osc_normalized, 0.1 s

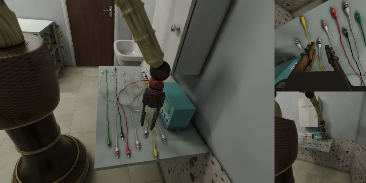R 530 -435 77, -9 -10 -99, -74 67 0, 34. Base. Camera 207 -769 604, 46 66 -60, 86 -50 11

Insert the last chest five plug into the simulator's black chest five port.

[-0.001, -0.004, -0.003, 0.002, -0.006, -0.007, 0.49, 0.000, 0.000, 0.000]
